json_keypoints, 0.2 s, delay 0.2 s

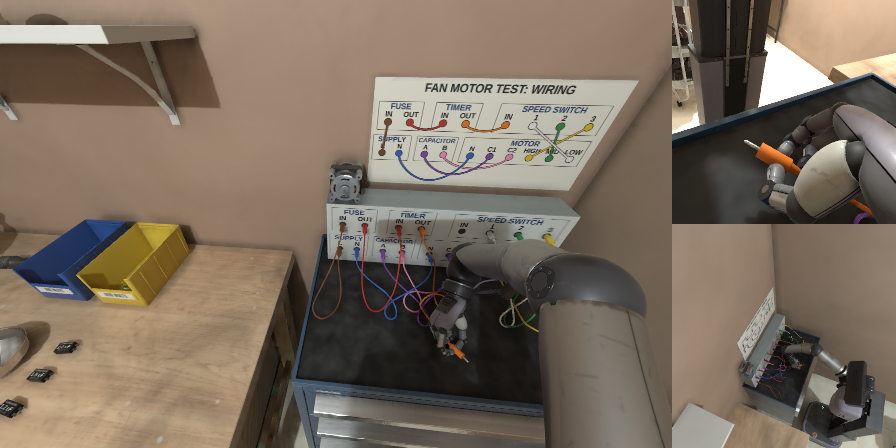R 418 -214 985, -49 -28 -82, -50 87 0, 2, tips 14 28 90, 16 48 92, 5 36 54, -9 34 50. Base. Head 6 38. Camera 138 7 1529, 78 8 -61, 10 -100 0
{"arm": {"points": [476.5, -180.3, 1084.1, 423.1, -223.8, 985.2, 412.3, -205.1, 985.2], "thumb": [14.5, 27.8, 90.3], "index": [15.8, 47.6, 91.8], "middle": [5.2, 36.4, 54.4], "ring": [-8.7, 34.2, 49.7]}, "base": [0.0, 0.0, 0.000], "head": [0.099, 0.661]}

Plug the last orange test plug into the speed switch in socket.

{"arm": {"points": [476.4, -180.5, 1095.7, 422.4, -223.3, 997.0, 412.4, -206.0, 996.9], "thumb": [15.5, 34.1, 87.4], "index": [16.7, 40.5, 88.0], "middle": [5.2, 37.4, 52.9], "ring": [-8.7, 36.0, 47.4]}, "base": [0.1, 0.0, 0.000], "head": [0.098, 0.661]}
